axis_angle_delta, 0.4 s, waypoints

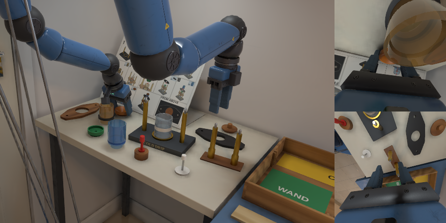R 532 -235 182, 0 0 -100, 99 -10 0, 44. L 578 189 22, 41 7 -91, -17 99 0, 57. Base. Camera -289 -592 540, 76 50 -40, 58 -81 8

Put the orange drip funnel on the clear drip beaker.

left position: 0.4 -1.5 3.5; rotation: -0.02 -0.02 -1.00 0.5; gripper: 4.7
base: 0.0 0.0 0.0
